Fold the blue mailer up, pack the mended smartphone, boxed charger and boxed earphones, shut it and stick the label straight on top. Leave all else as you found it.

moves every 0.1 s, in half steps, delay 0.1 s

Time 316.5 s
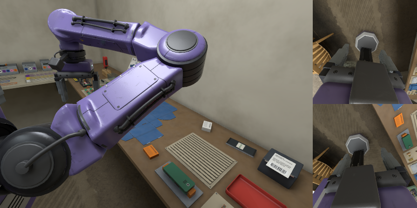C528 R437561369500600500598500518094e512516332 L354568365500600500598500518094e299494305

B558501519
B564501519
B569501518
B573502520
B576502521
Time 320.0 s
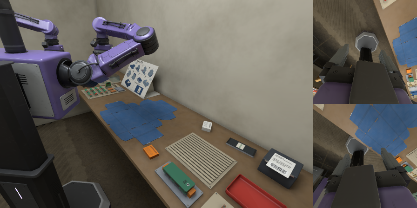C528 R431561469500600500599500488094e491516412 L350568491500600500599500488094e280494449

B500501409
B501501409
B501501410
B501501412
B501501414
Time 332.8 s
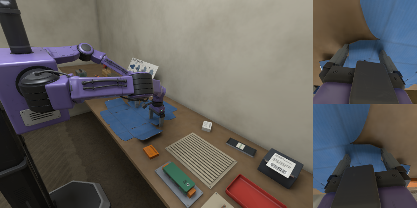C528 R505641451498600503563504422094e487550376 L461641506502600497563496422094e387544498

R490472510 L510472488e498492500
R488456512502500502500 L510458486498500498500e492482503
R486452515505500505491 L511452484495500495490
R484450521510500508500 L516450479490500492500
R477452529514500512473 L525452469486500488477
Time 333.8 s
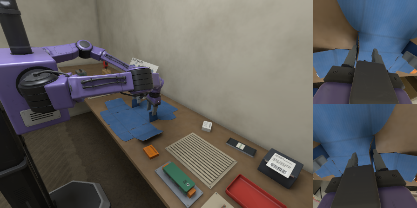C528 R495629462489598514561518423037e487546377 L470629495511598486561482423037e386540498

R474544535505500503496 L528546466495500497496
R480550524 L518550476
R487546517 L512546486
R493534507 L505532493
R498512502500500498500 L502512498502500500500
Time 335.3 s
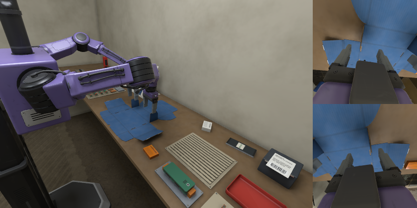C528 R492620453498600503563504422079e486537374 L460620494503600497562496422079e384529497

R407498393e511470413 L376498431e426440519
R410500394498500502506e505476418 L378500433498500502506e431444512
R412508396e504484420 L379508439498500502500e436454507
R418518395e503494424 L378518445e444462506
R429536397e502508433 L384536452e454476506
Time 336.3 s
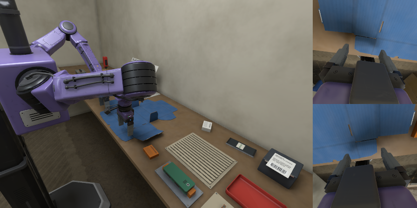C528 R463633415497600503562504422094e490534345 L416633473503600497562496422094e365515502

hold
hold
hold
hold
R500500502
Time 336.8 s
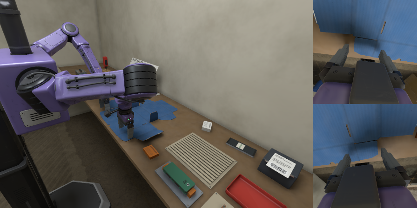C528 R463635415497600503562504422094e490536347 L416635473502600497562496422094e367517502

hold
R500498502
hold
R500500502
hold
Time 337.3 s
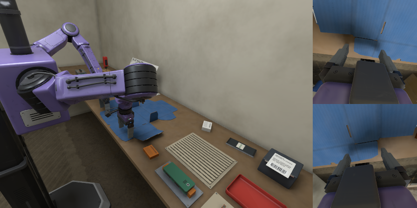C528 R463635415497600503562504422094e490536347 L417635473502600497562496422094e367517502

hold
hold
R500512498 L502512498
R500526498 L503526493
R500538498 L504538491
R500536502 L506538491
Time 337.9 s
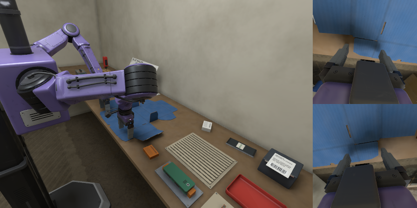C528 R463638415497600503563504422094e491538348 L417638473502600497562496422094e370519502

R497526505 L506526491
R493512507 L508512488
R490504510 L508502488
R488504512 L510502488
L509502492
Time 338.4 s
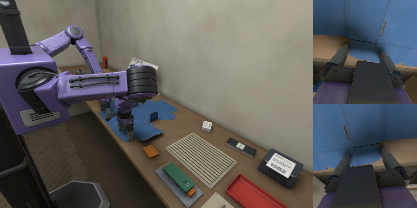C528 R462641416498600502562503422094e491539352 L418642471502600498562497422094e374520500

R494502509
R494492509e501502496 L507492493
R494482509e499498494 L507482493e489494504
R492470510e499490492 L509470492
R490464510e497484494 L510464488
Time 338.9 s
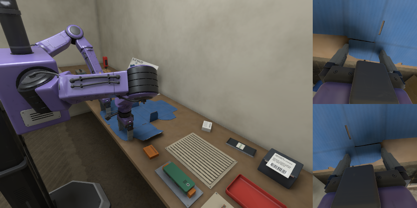C528 R462640416498600502562502422094e491539352 L418640471501600498562498422094e374520500

R486460513e497482494 L512460486
R485462517e496484501 L513462481
R483464519 L516464479
R484466521 L517468481
R492472510 L508472490
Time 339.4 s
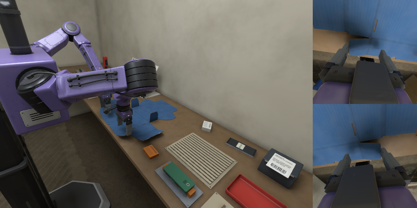C528 R460632418499600501562502422094e490534351 L420632469501600499563499422094e371516499

R503482495 L497482505
R515504481 L485504519
R520526476 L480526524
R516548479e507532484 L482548522e503528516
R514556485 L488556514e516534511
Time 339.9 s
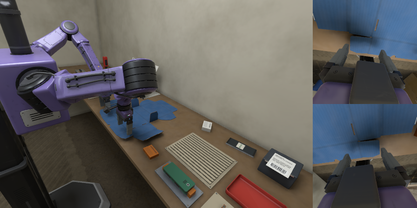C528 R462632416497600503563504422094e490534348 L418632470502600497562496422094e368515500

R507544493 L496542509
L498522502
hold
hold
hold
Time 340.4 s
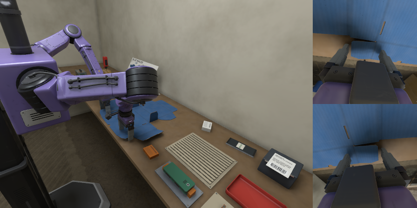C528 R463638415497600503562504422094e491538348 L417638472502600497562496422094e370519502

hold
hold
R496510503 L502510498
R493518507 L503518493
R492518510 L506518491
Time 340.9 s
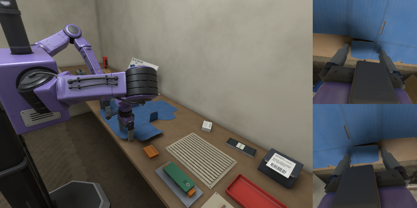C528 R463639415497600503563504422094e491538348 L417639472502600497562496422094e370519502

R492508512 L508508490
R492490512 L510488490
R490472512 L508472488
R488458512502500502500 L510458486498500498500
R484452515505498503490 L511452484495500497491e474482505
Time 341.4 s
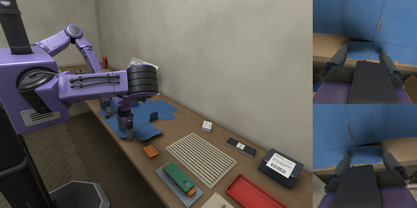C528 R461637418497600503562504422094e491537352 L419637470502600497562497422094e372518500

R482452522510500508500 L516450479490500492500
R475452531514500512473e500496476 L523452471486500488478
R469464540517500513500 L532464462483500487500
R462480548514500512483 L538480452484500489483
R458502550512500510500 L543502447488500490500
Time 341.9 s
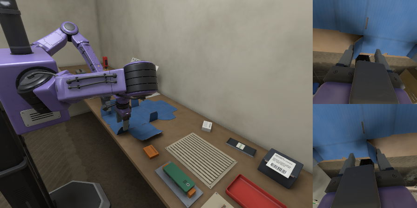C528 R456629423491599511562514423051e490535349 L423629464509599489562486423052e367516502

R460520550510500508488 L542520450490500492487e541524491
R467536543 L535536457
R473544533505500503496 L528544466495500497497
R482548524e499532541 L520548476
R486546515e499530531 L511546484
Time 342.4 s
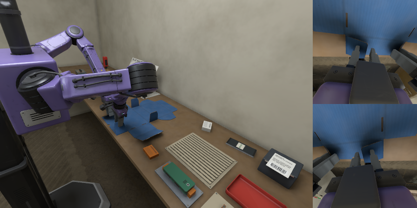C528 R449634433487598516561521424032e490538359 L431634455513598484561480424032e375521499

R493532507e499524518 L506532491
R498510502500500498500e499506508 L501512496500500500500
R507478493495500495500e499484496 L495480507505500503500
R515452481490500492506 L485452519510500508505
R530432464483500487500 L472432536517500513500e466446494
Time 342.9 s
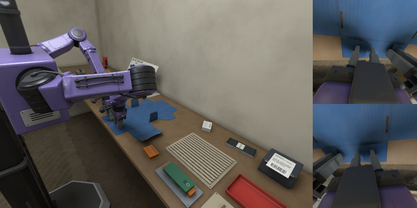C528 R448637433489598515562519423034e490541363 L432637454512598485561481423034e380523498

R538430450479500484521 L460428546521500516521e458444493
R534426453481500487500 L461426544517500513500e453448496
R525426471488494492510 L472426536512504510516e449454501
R511440502493470495500 L482440524507528505500e453476512
R499462529495442495510 L485462517507556505511e465500521
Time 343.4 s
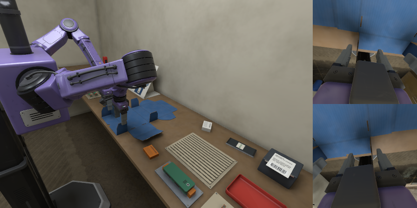C528 R455620426497600504566504425069e488528356 L425620462503600497560496420075e369511497

R493480550495422495500 L484480513505578503500
R493490560497414494504 L484490515505586503505
R498502569497414496500e495526562 L488494512504588501500e480524524
R505512572500414498504e497540562 L492500510504588501500e484528523
R514522577500414498500e497550560 L497504505502588502500e488534524
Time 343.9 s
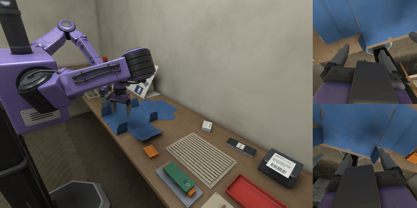C528 R454618437500600500596500471087e487529366 L422617465501600500508500400091e365513501

R517526580502412500503e493554560 L499508504500586502500
R519530584502412500500e489554561 L498508502500586500500
R517530584502412500504e484552560 L496508503500586500503
R519530584502414500500e482554556 L496508503500586500500
R516526578502418500500e478556557 L496508503500582500500
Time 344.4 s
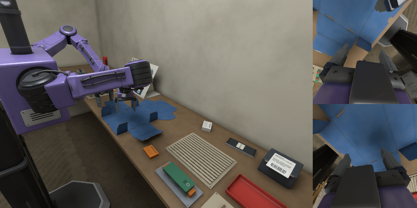C528 R458624456500600500591501541094e484543381 L421619466500600500441500419094e362522507

R514518554502442500500 L500506502500558500500
R507510527
R503502508502492498500 L500500500500508500500
hold
hold
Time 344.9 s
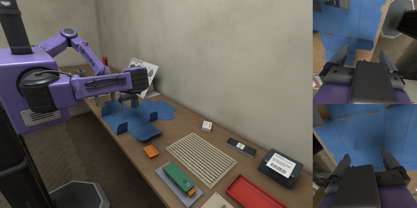C528 R459627463500600500578500563094e482548386 L422620466500600500422500437094e361525508

hold
hold
hold
L500500498
R499500496
L498500498
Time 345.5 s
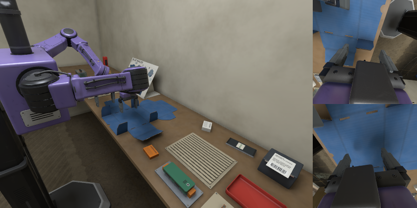C528 R459627463500600500578500563094e482548386 L421620466500600500422500437094e361525508

hold
hold
hold
R500534500 L500522498
R500566500 L500544500
R498584498e494548509 L500560500
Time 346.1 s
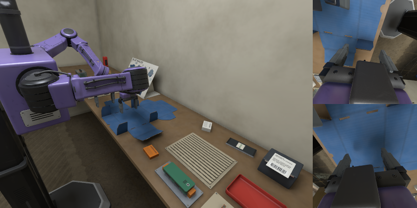C528 R459631463500600500578500563094e482550387 L421623466500600500422500437094e362526508

R498574500 L503560504
R498556500 L505546505
R500542500 L510532510
R500524500 L517514513
L519506517e504512501
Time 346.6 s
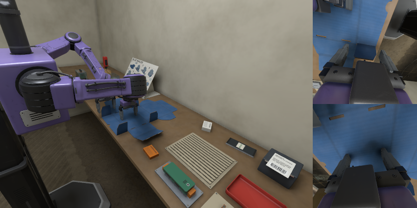C528 R459641463500600500578500563094e481555388 L422632467500600500422500437094e366530508

L522492518e496504503
L521480516
L524470520
L529466525
L536466532
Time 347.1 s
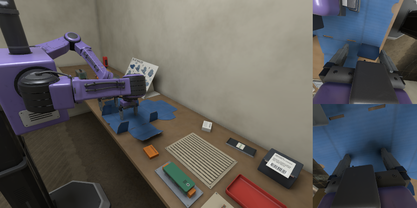C528 R459641463500600500578500563094e481556388 L426628470499600500422499437094e366530508

L543468535502500498489
L548476540
L552486541502500498471e510508498
L553500545
L548514542502500498488
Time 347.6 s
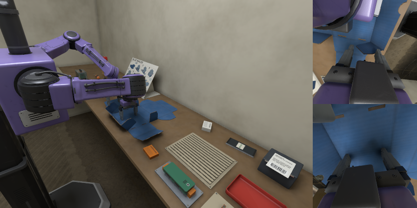C528 R459641463500600500578500563094e481556388 L435622477499600499422499437065e367530508

L541524533
R500518500 L529526525
R505488503 L517524515
R507450507e505474495 L508518509
R510414508e510456488
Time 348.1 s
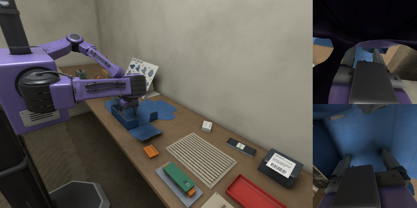C528 R460639463500600500578500563094e481554388 L441625482500600500422500437053e370532507

R505390507e509446484
R502388500e507440484 L496510499502500500500
R493394497e504442487
R474426480 L498512500
R453462464
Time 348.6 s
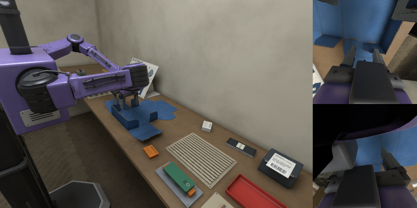C528 R460618463500600501578499563094e482544385 L441625482500600500422500437053e370532507

R436490449
R435504447e507488482
R455540463e505518495
R481582485e503544506
R505608505e497562519
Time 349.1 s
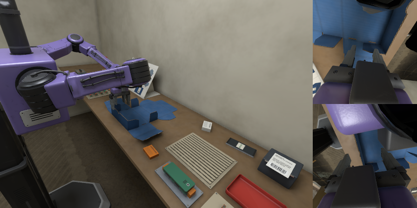C528 R448618454501600501578499563094e484539382 L441625482500600500422500437053e370532507

R519606517e495564519
R522592518
R521578516
R517562513
R512548508 L498506500500500500508
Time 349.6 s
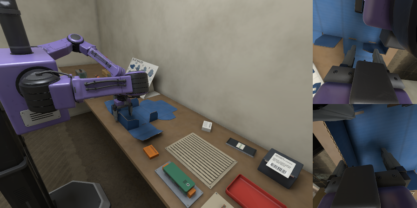C528 R452639457500600500578500563094e483552386 L441625482500600500422500437053e370532507

R507530505 L500476502
L510448508500500500512
L538442532e501482494
L569462557500500500511e523506490
L588488571e544528484
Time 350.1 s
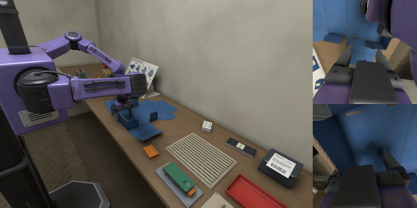C528 R452642457502600502578497563094e482554386 L444617484500600500422500437082e370529506

L595498578500500500512e557536478
L598502580e562542471
L593508577
L565534553
L533564527
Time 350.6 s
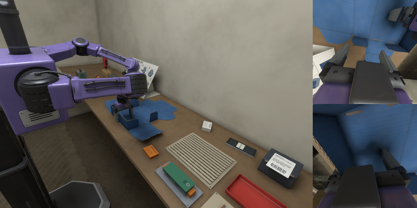C528 R453642457502600502578497563094e482553386 L463616499500600500422500437094e382537501

L507584507
L496584501
L491566494
L486544490
L490522492
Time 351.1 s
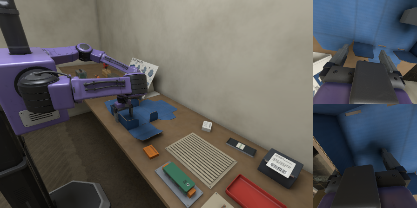C528 R453642457502600502578497563094e482553386 L463631500500600500422500437094e386545499

L496510499
hold
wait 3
L505504505
L505508507
L508508509e498510500
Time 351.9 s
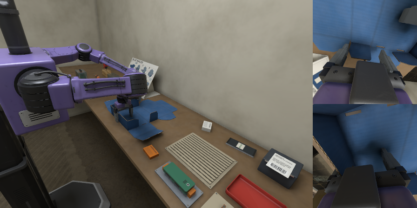C528 R453642457502600502578497563094e482554386 L462632499500600500422501437094e385545500

hold
hold
hold
hold
L498502498
L491498496
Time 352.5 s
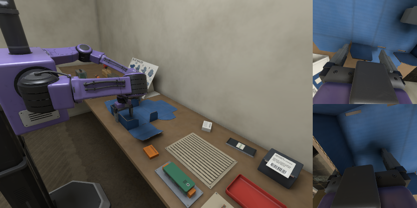C528 R453642457502600502578497563094e482553386 L463632500500600500422501437094e385546500

L486490492
L486482492
L481476485
L476474480
L469474475
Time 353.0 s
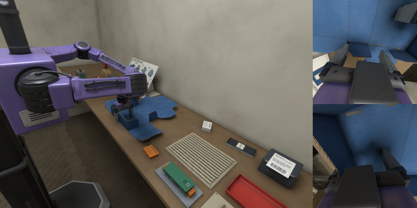C528 R453642457502600502578498563094e482553386 L459627497501600501422502437094e382541502

L464480472
L462488470e470482516
L460494469e474484513
L460500469
L460504469
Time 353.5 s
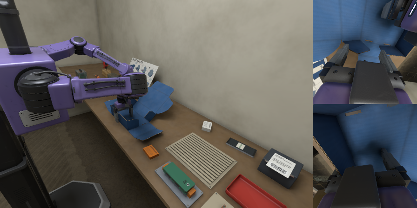C528 R453642457502600502578498563094e482554386 L453623491502600502422503437094e376536505

L460510471
L464516472495500505487
L467522477
L474524482497500505486
L484528491
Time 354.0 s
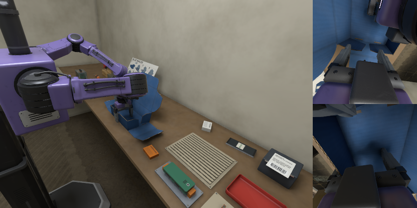C528 R453642457502600502578497563094e482554386 L445623485502600501422502437070e372532506

L496526499
L498526500496502503485
hold
hold
L500518502498500502500
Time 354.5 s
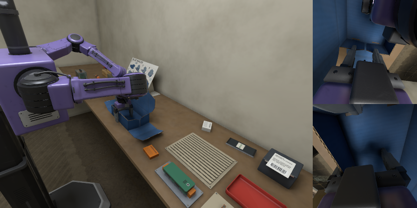C528 R453642457502600502578497563094e482554387 L443625484501600501422501437051e372533506

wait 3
R498488498e504498491
R493458495e508480488 Le501514504
R491422494e509458484 Le501516504
R493400493e509440482
R497390492498504502500e508436478
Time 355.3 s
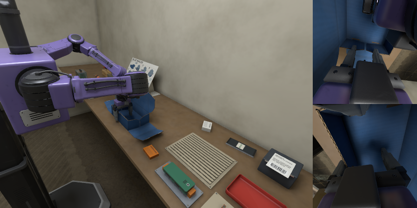C528 R452636457501600501578499563094e483551385 L443625484501600500422501437051e372533507

R508392486499510504484e510436468
R534418465501528506500e522450439
R558450441502548510481e530464409
R579480421504564513500e536486382
R588492411505572515484e531496366
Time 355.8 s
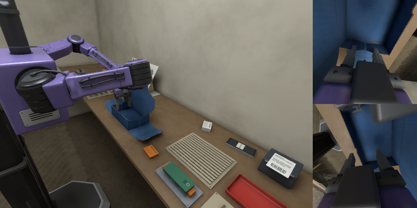C528 R457615449497600502588501547061e488538370 L443625484501600500422501437051e371533507

R591496408505574515500e521500360
R591498408503574516485e510504364
R591498408503574516500e499510362
R593500410505574517487
R592508412506572519500
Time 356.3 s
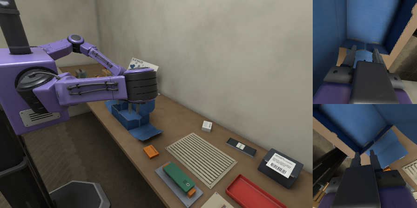C528 R474614431490599510599510500030e491539346 L443625484501600501422501437051e371533507

R593520418506570523493
R590536427508566531500
R590552433511562537496
R589562439513560540500
R587566444513556540495
